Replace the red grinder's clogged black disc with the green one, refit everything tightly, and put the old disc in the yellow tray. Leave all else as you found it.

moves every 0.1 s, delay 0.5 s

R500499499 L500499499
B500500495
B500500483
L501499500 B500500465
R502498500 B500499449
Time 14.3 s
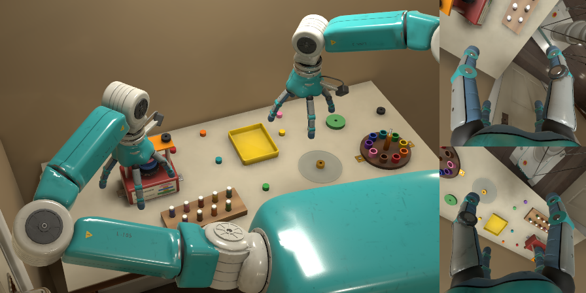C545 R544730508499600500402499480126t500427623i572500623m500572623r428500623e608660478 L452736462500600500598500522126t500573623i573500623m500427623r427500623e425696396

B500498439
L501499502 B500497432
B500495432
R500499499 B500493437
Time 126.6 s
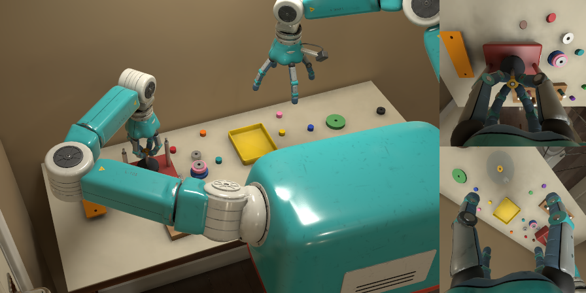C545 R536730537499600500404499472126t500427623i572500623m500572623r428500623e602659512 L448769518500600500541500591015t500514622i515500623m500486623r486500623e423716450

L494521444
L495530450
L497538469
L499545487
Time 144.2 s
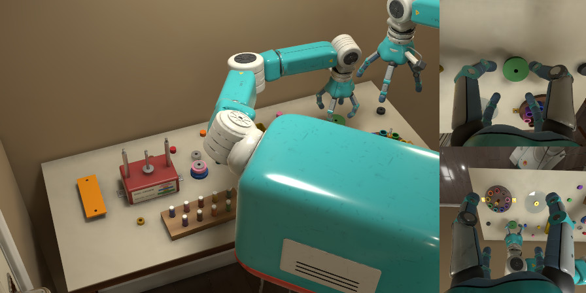C545 R601730537499600500408499540126t500427623i572500623m500572623r428500623e635660476 L581793580501600500546500589071t500543623i543500623m500458623r458500623e514739554

L501510500t500496500i496500500m500504500r504500500
L500505499500500500500t500490500i490500500r505500500
L499502499t500495500i494500500m500505500
Lt500495500i495500500m500504500r505500500
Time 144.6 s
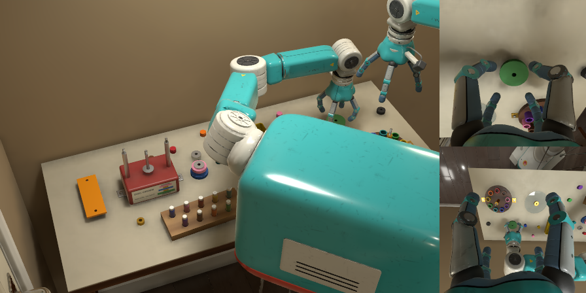C545 R601730537499600500408499540126t500427623i572500623m500572623r428500623e635660476 L583799581500600500546500589071t500543623i543500623m500458623r458500623e516742553

L500499499t500497500i496500500m500504500r505500500
Lm500504500r505500500
Lt500499500i499500500m500500501r501500500
Lt500496499i495500499m500505499r505500499
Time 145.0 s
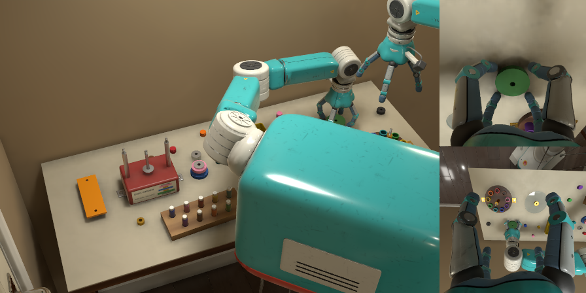C545 R601730537499600500408499540126t500427623i572500623m500572623r428500623e635660476 L583804581500600500546500589061t500536623i536500623m500461623r461500623e517743552

Lt500493498i489500497m500510498r510500497
Lt500491497i486500496m500513496r514500496
Lm500512497
Li488500497r512500497
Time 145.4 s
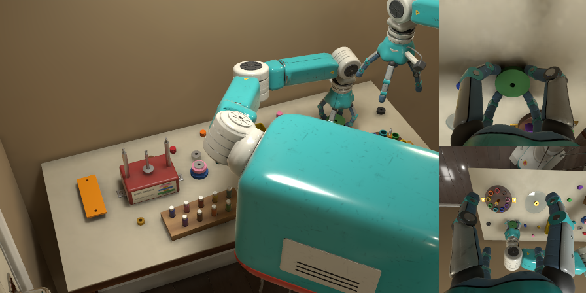C545 R601730537499600500408499540126t500427623i572500623m500572623r428500623e635660476 L583804581500600500546500589056t500534623i534500623m500465623r465500623e517743552

hold
Lt500492498
hold
L499495499
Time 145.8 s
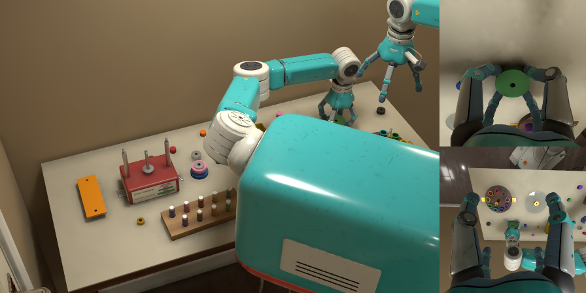C545 R601730537499600500408499540126t500427623i572500623m500572623r428500623e635660476 L583804581500600500546500589053t500533623i533500622m500466622r466500622e517744552

L499490499500501501500
L495482497500505501500
L489475494500511500500
L476467489500524499500
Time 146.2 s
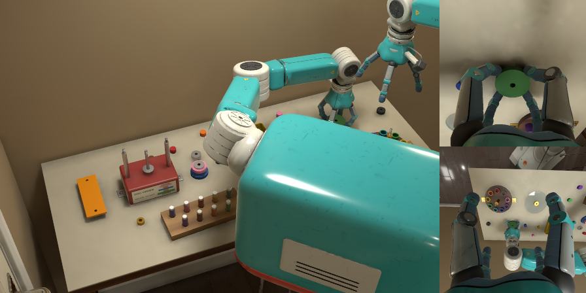C545 R601730537499600500408499540126t500427623i572500623m500572623r428500623e635660476 L583804581500600500547500589053t500532622i533500623m500466622r466500622e517744552

L465462483500537499500
L460463480501546500500
L461468480500547500500
L469476484500537500500
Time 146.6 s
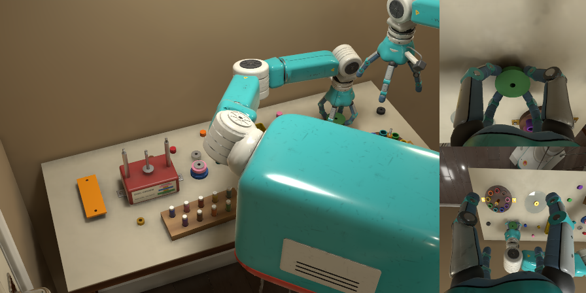C545 R601730537499600500408499540126t500427623i572500623m500572623r428500623e635660476 L582799580499600500551500586053t500533622i533500623m500466622r466500622e514740553

L478484489500524500500
L486490492500512501500
L492494495
L495496497499500500500
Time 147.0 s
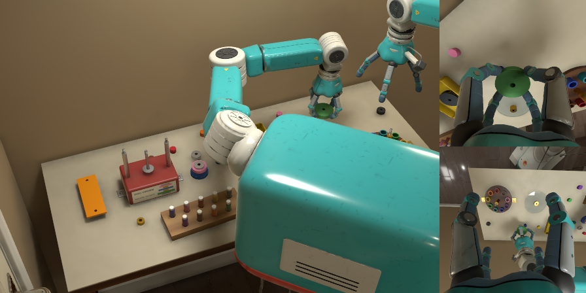C545 R601730537499600500408499540126t500427623i572500623m500572623r428500623e635660476 L567784573500600501589500545053t500532622i533500623m500466622r466500622e495732555

L497497498
L498498499
hold
hold
